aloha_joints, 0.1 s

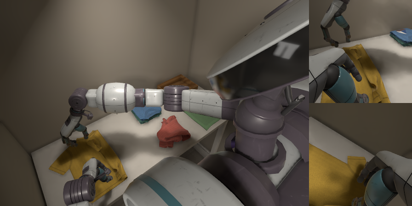R joints 74 3 -69 64 69 -69 -32, 723 212 886, -1 -18 -98, 10 98 -18, 41, tips 21 27 153, 30 88 155, 6 89 155. L joints 0 33 -5 130 37 -65 32, 480 189 869, -1 -43 -90, -100 2 0, 21, tips 21 -30 153, 22 -87 155, 9 -55 92. Torso joints 539. Base. Camera 1 269 1701, 58 -45 -68, -62 -78 -2
[0.005, 0.577, -0.083, 2.266, 0.646, -1.131, 0.563, 0.18, 0.021, -0.030, 0.153, 0.022, -0.087, 0.155, 0.009, -0.055, 0.092, 1.296, 0.056, -1.206, 1.113, 1.204, -1.208, -0.566, 0.34, 0.021, 0.027, 0.153, 0.030, 0.088, 0.155, 0.006, 0.089, 0.155, 0.539, 0.000, 0.000, 0.000]

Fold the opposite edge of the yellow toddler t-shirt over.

[0.010, 0.580, -0.085, 2.269, 0.638, -1.143, 0.567, 0.17, 0.021, -0.030, 0.153, 0.022, -0.087, 0.154, 0.009, -0.055, 0.092, 1.292, 0.061, -1.204, 1.123, 1.200, -1.201, -0.557, 0.34, 0.021, 0.027, 0.153, 0.030, 0.088, 0.155, 0.006, 0.089, 0.155, 0.539, 0.000, 0.000, 0.000]
